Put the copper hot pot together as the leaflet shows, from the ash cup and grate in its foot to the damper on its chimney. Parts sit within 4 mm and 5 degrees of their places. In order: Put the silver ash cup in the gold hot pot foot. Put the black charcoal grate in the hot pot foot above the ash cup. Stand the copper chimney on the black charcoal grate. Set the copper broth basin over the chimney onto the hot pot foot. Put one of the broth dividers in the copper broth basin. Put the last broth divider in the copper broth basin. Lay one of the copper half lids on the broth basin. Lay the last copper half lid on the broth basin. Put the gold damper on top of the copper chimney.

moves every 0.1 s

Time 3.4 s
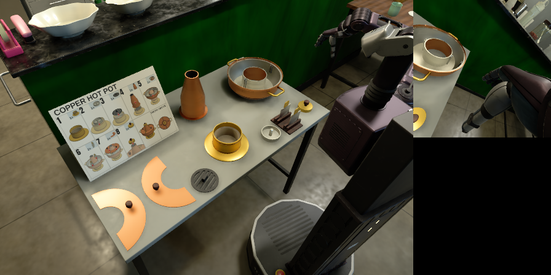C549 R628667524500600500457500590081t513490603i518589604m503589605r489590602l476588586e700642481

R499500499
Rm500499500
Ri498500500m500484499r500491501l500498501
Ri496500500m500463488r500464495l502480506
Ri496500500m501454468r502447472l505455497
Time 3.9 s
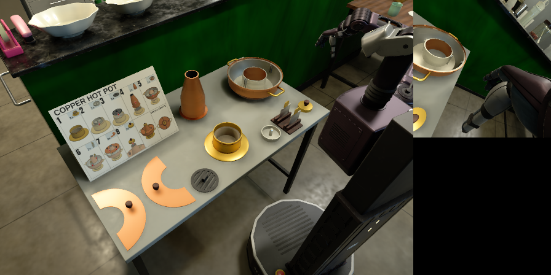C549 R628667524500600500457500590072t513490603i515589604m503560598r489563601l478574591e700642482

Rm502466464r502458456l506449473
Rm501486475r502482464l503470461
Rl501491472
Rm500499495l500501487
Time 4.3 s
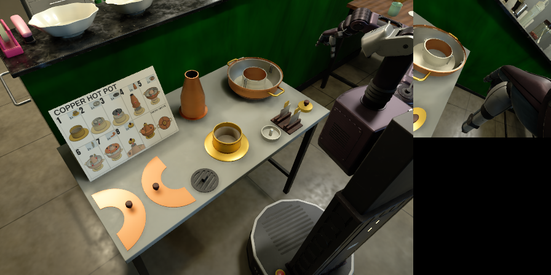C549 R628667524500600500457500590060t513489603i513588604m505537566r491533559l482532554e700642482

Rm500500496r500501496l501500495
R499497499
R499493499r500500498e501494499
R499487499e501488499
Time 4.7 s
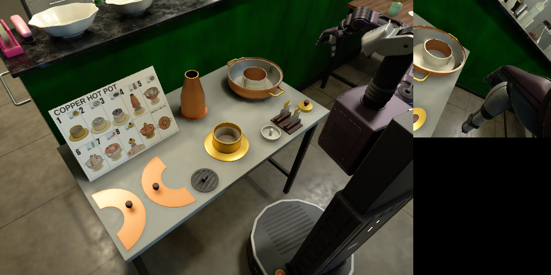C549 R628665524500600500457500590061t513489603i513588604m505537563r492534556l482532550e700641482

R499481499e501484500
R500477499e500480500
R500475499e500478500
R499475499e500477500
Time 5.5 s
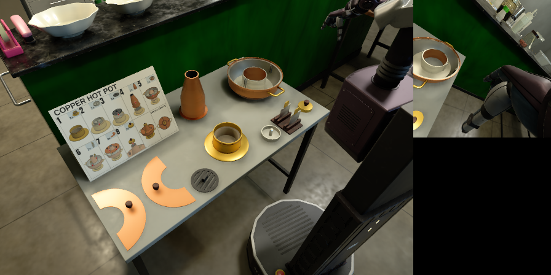C549 R628646524500600500457500590061t513489603i513588604m505537563r492533556l482532550e700623482

R499482499e501483500
R499479499e501480500
R499477499e501477499
R499478499e501479499
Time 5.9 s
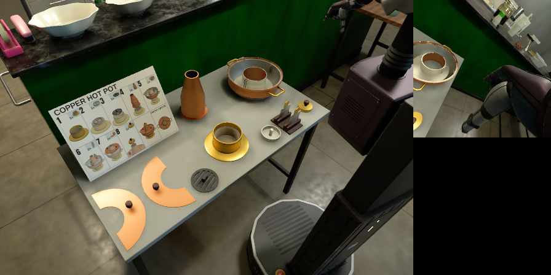C549 R628638524500600500457500590061t513489603i513588604m505537563r492533556l482532550e700614482

R499481499e501482500
R500480499e501480500
R500477499e501477499
R499476499e501478499
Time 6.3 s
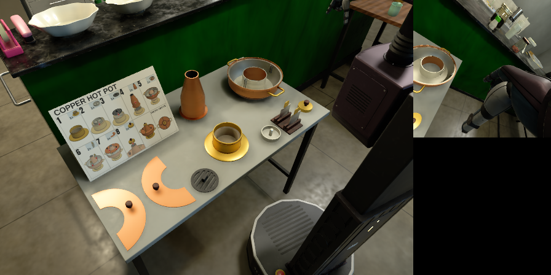C549 R628629524500600500457500590061t513489603i513588604m505537563r492533556l482532550e700606482

R499479499e500481500
R499482499e501481500
R499485499e502480499
R499489499e502487499
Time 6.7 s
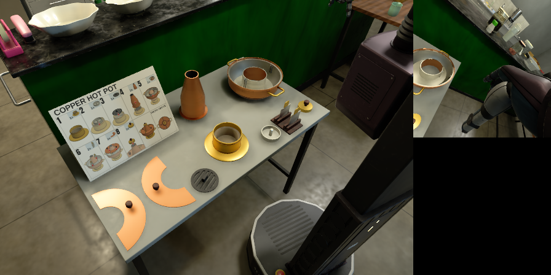C549 R628622524500600500457500590061t513489603i513588604m505537563r492533556l482532550e700598482

Re501494499
hold
hold
hold
hold
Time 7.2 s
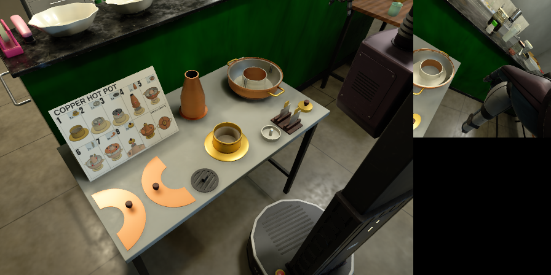C549 R628622524500600500457500590061t513489603i513588604m505537563r492533556l482532550e700596481

B500500503
B500500511
B500500521
B500500532
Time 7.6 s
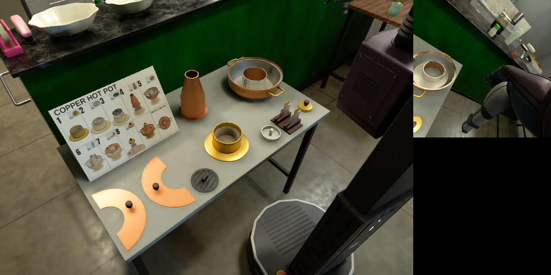C549 R623622524500600500453500588061t513489603i513588604m505537563r492533556l482532550e697596484

B500500543
B500500553
B500500561
B500500567
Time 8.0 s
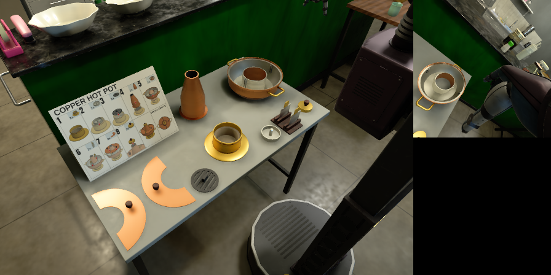C549 R601622522500600500440500580061t513489603i513588604m505537563r492533556l482532550e682596494

B500500572
B500500576
B500500579
B500500581
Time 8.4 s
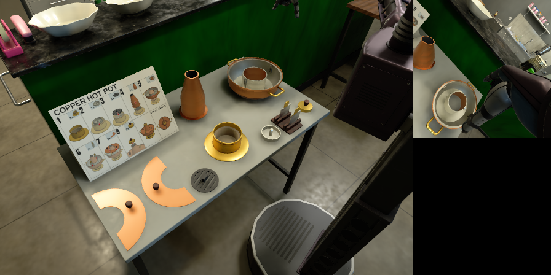C549 R571622514500600500423500564061t513489603i513588604m505537563r492533556l482532550e657596505

B500500580
B500500578
B500500575
B500500570
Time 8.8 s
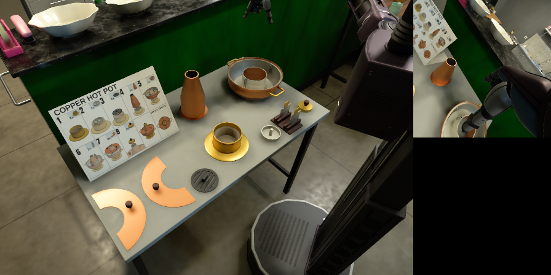C549 R543622499500600500410500545061t513489603i513588604m505537563r492533556l482532550e630596510

B500500564
B500500555
B500500546
B500500537
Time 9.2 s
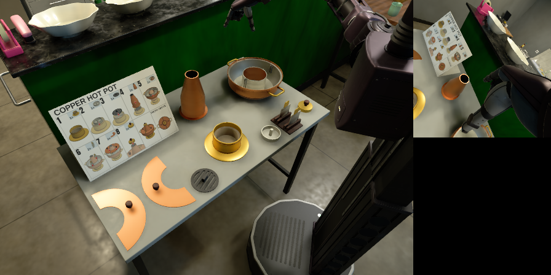C549 R527622485500600500405500530061t513489603i513588604m505537563r492533556l482532550e609596509

B500500527
B500500516
hold
hold
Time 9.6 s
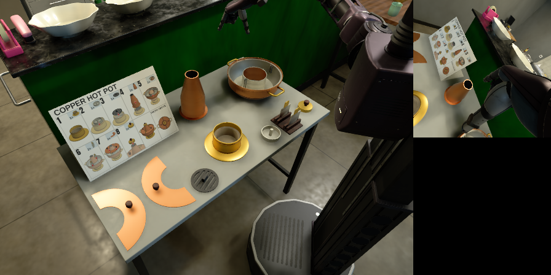C549 R523622481500600500403500526061t513489603i513588604m505537563r492533556l482532550e602596508

R503508497501498500500t500502501i499497501 B500500500
R505520496503495499500t500512501i499488501e509502502
R509534494505491499500i500488501
R512543493507488499500t500512500i500490500
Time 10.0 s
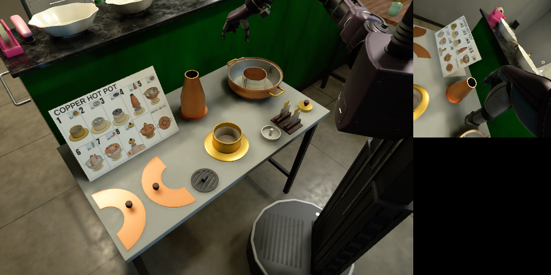C549 R526631480501600505402500517043t513501605i513576606m505537563r492533556l482532550e605597509

R514551492507486499500t500511500i500490500
R514552491508485499500t500512500i500490500
R515553490508485500500t500512500i500490500
R516552490508486500500t500509500i500495500
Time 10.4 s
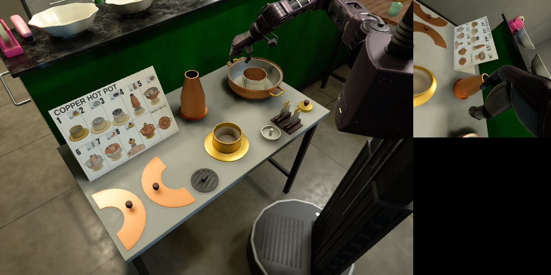C549 R532653477500599516400500497023t513515605i513564606m505537563r492533556l482532550e610604510

R519551490507486501500t500503500i500497500
R521550489507486501500t500507499i501487498m500500499r500501499l500501499
R523549488507485501500t500502500i500497500r500501500l500501500
R524548487508486502500t501512498i501487497r500500499l500500499
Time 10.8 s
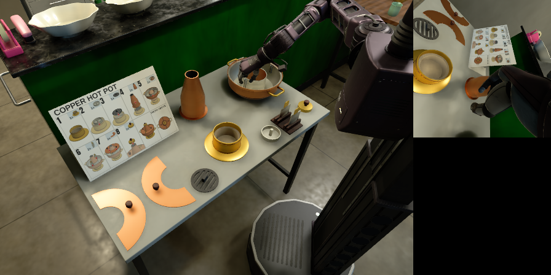C549 R540673473494596526403500477014t513520604i513557605m505537562r492534555l482533550e614611510

R526547486507486502500t500499500i499504500m500500501r500500501l500500501
R527545486507486502500
R529544485507486503500
R531543485507486503500
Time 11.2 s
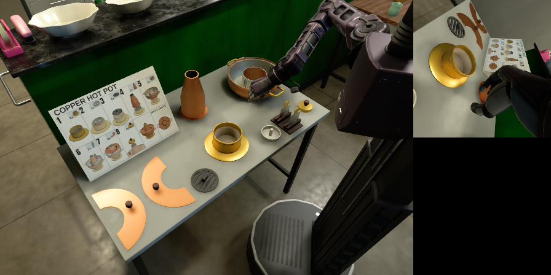C549 R551692468485593533409500458016t513520604i513559605m505537563r492534556l482533550e616618509

R533542484506487503500r500500499e501516497
R534541483506487504500
R534539483506487504500
R533536484506487504500
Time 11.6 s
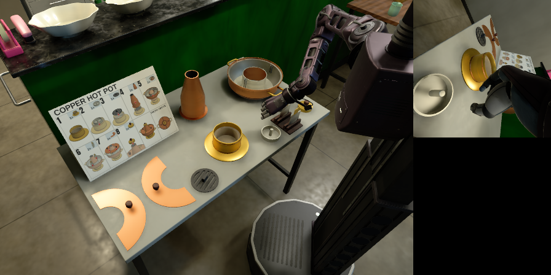C549 R565708462474589538418500442017t513519604i513560605m505537563r492534555l482533550e617626508

R527529487504490503500
R518520491503493502500
R509511495501496501500
hold
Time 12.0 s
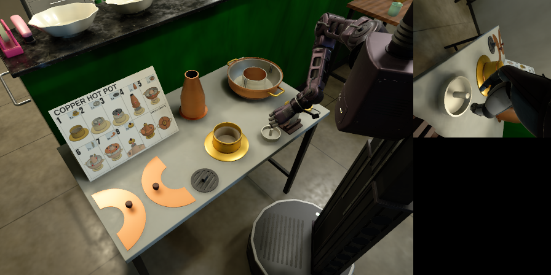C549 R572716459468587538424500435017t513519604i513560605m505537563r492534555l482533550e617632506

R500500499
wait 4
R499500499
R499500499501500500500
hold
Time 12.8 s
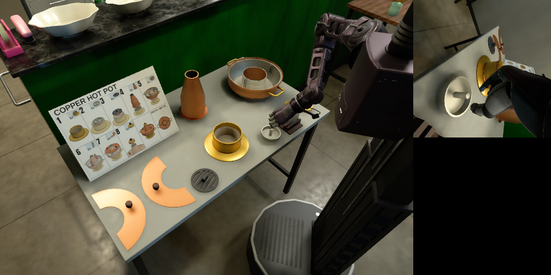C549 R571716459468587538424500435017t513519604i513560605m505537563r492534555l482533550e617632506

hold
R499508498
R499516498t500503500i500497500
R500521498t500504500m500500499l500500499
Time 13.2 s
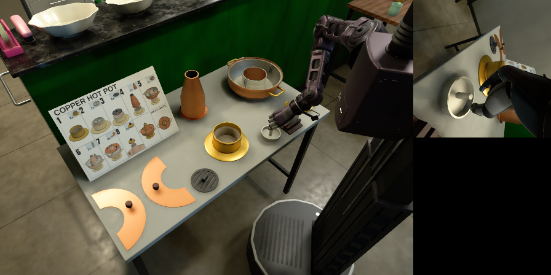C549 R571719458468587538424500435016t513520604i513559605m505537563r492534555l482533550e616634505

R500520499t500502500
R500513499t500504499i500496499
Rt500499500i500501500
Rt500503499i500496499
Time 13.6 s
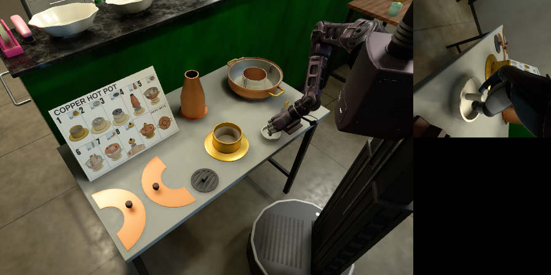C549 R571725458468587538424500435011t513523604i513556605m505537562r492534555l482533550e614638503

Rt500502501i500498501m500500501l500500501
hold
Rt500502501i500497501
Rt499504500i500494500
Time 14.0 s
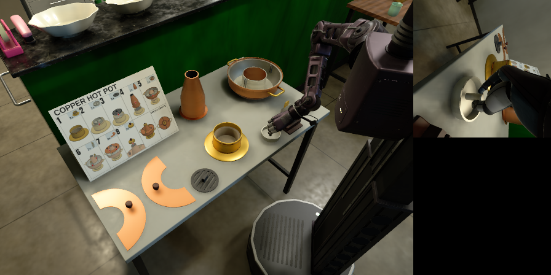C549 R571724458468587538424500435008t513525605i513554606m505536563r492534555l482533550e614638503

Rt500505500i501493500
Rt500505500i501493500
Rt500504499i500495498
Rt501508497i501491496m500500498r500500499l501500498
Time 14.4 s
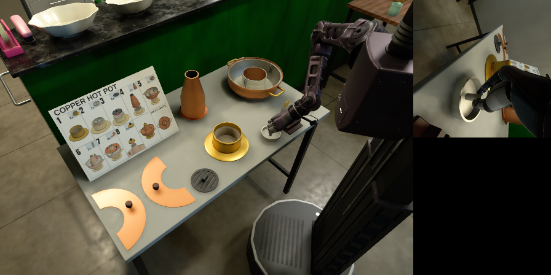C549 R571724458468587538424500435004t513527605i513550607m505537563r492534555l482533550e614638503

Rt501513495i502487494m500500497r500500497
Rt501512496i502489496l501500498
Rt501508498i501494498m500500497r500500498l501500498
Rt501506498i501495498r500500498l500500498
Rm500500497r500500498l500500498
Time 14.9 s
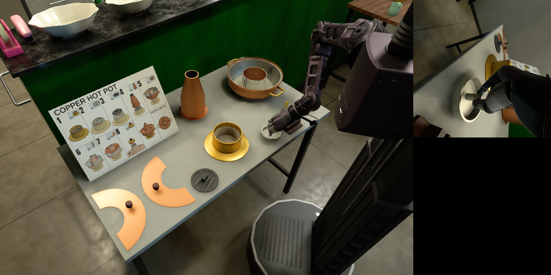C549 R571724458468587538424500435003t513528605i513550605m505537559r492534552l483533547e614638503

hold
Rm500500498r500501499l500501499
hold
R499494499e498496502
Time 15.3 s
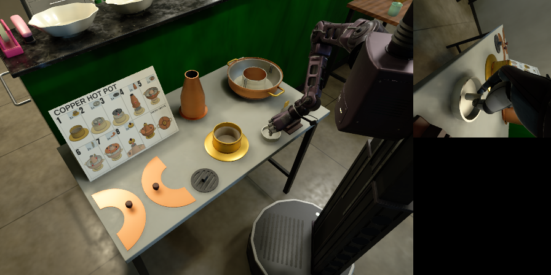C549 R571724458468587538424500435003t513528604i513550605m505537556r492534550l482534546e614638503

R499485499e501490504
R500478499
R500476499
R500480499
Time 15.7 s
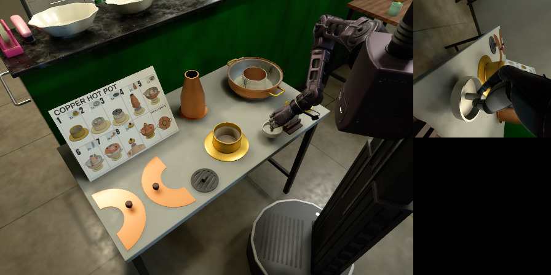C549 R571716458468587538424500435003t513528604i513550605m505537556r492534550l482534546e616633505

R500489499t500507498i501493498r500501499l500500499
Rt500509498i501491498m500500499
Rt500510497i501490497m500500498r500501498l500500498
Rt501511496i502489496l500501498
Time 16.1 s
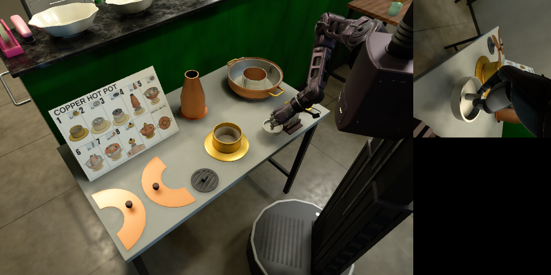C549 R571714458468587538424500435003t513528604i513550606m505537555r492536549l482534544e617631506

R499498499t501513496i502487495m500501498r499501498
R493492497500499500500
R485483495500497500500
R474473493500495500500
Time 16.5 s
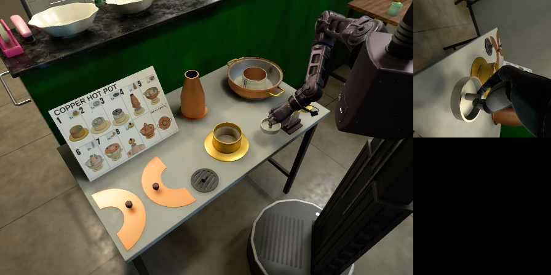C549 R568710457467587537426500433003t513528604i513549605m505538553r491536547l482535543e617630506

R465467491500494500500
R457467488500493500500
R453472486500493500500e469491500
R449484486500493500500e459494497
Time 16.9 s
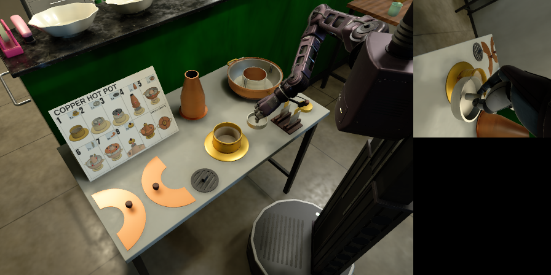C549 R550698453463587534432500426003t513528604i513549605m505538553r491536547l481535543e609626507

R446495486500493501500
R445503485500493501500
R448506486500493500500
R458506488500495500500
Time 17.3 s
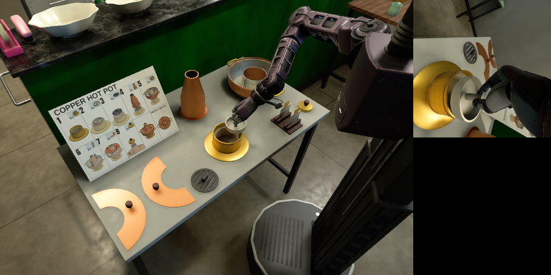C549 R528700447460587530440500420003t513528604i513549605m505538553r491536547l481535543e590626503

R471505491500496500500
R486503495
hold
hold
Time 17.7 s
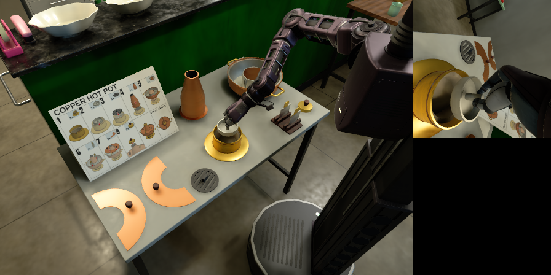C549 R522701446460587529442500419003t513528604i513549605m505538553r491536547l481535543e584626500

R501499499
hold
hold
hold
R502500499
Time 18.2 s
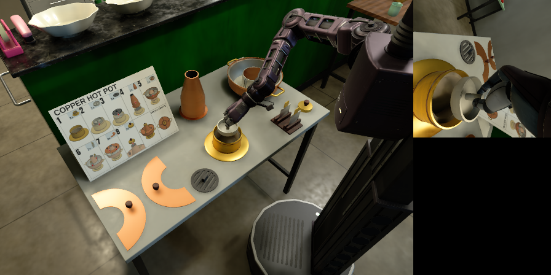C549 R522701446459587529442500419003t513528604i513549605m505538553r491536547l481535543e584626500

hold
hold
R500499498
hold
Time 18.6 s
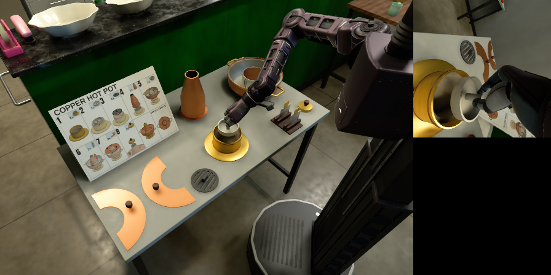C549 R523701446460587529442500419003t513528604i513549605m505538553r491536547l481535543e584627500

hold
R501506499
R500513499
R500517499e498509496
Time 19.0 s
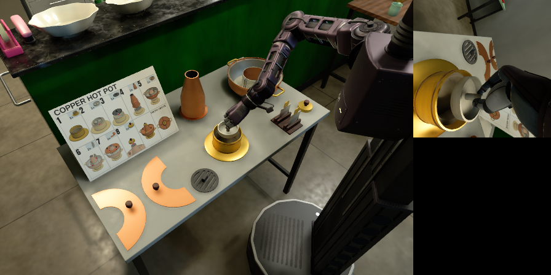C549 R523704446460587529442500419003t513528604i513549605m505538553r491536547l481535543e584628499

R500518499
R500520499
R500523499
R500524499
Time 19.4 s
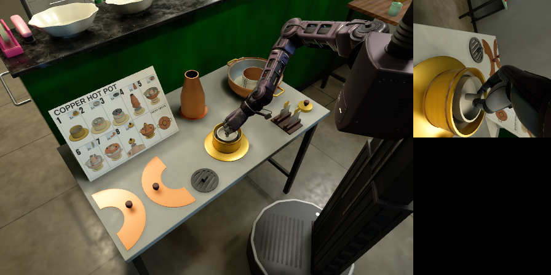C549 R522713446460587529442500419003t513528604i513549605m505538553r491536547l481535543e583634497

R501525499
R501523499
R501519499
R500511499
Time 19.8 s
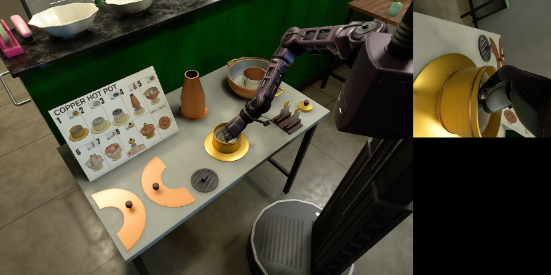C549 R523722446460587529442500419003t513528604i513549605m505538553r491536547l481535543e584641494

R500504499
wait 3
Rt501507498i501494498
Rt501500500i500499500
Rt500498500i500502500
Rt500496500i499504500
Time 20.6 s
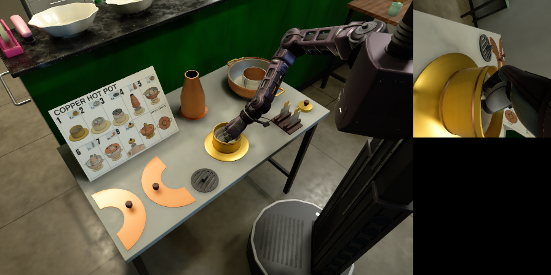C549 R523723446459587529442500419005t513527605i513551606m505538553r491536547l481535543e584642494

Rt500494500i499506500m500500502r500500501l500500501
Rt500496500m500498504r500498505l501498504
Ri500503500m500499503r500499503l500499503
Rm500498504r501498503l501499504
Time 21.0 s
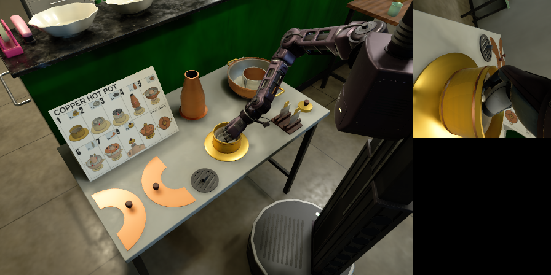C549 R523723446460587529442500419012t512522605i512556606m505537556r491535551l482534546e584642494

Rm500499503r501498503l500499503
Rm500499503l501499502
Rm500500502r500500502l500500501
Rm500500502l500500501
Rr500500501
Rm500501501r500500501l500500501
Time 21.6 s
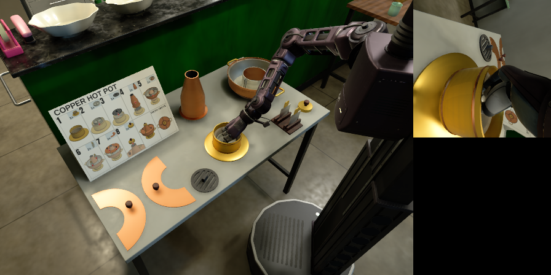C549 R523723446459587529442500419012t512522605i513557606m505536561r492533555l482533550e584642494

Rm500501501
R500498500
R500490500m500501501
R500480499
R500467498e495475510
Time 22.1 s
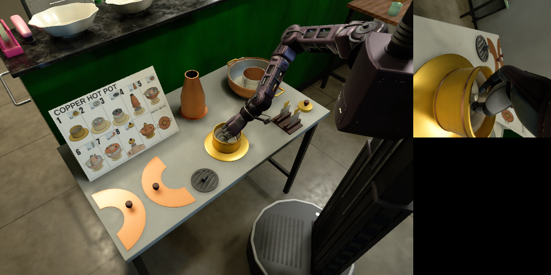C549 R523717446459587529442500419013t512522605i513557606m505537562r492533555l482533550e584639495

R499458496t500495500i500505500
R494463487t500490500i500510500
R488474475501499501500
R482488462501498501500
